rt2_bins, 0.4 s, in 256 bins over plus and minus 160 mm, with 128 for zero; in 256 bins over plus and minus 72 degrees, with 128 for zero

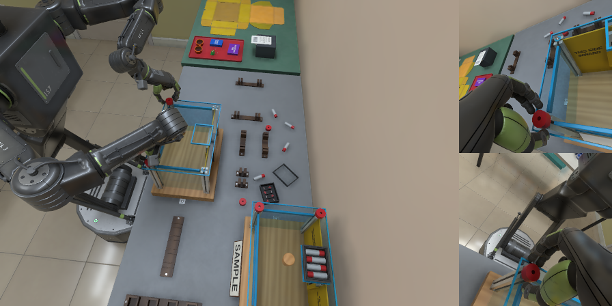R 421 -182 213, -1 0 -100, -100 9 1, 31, tips 15 24 124, 24 70 125, 6 70 125, -10 40 66, -21 39 59. L 421 97 214, 0 0 -100, -82 -57 0, 31, tips 14 -24 124, 24 -70 125, 6 -70 125, -10 -40 66, -21 -39 60. Base. Camera 701 -570 892, -3 55 -83, 100 9 3

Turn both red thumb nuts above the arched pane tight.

0 127 128 128 128 127 109 207 128 134 128 128 122 128 128 122 128 128 128 128 128 128 128 129 128 128 128 128 109 202 128 126 128 128 134 128 128 135 128 128 128 128 128 128 128 128 128 128
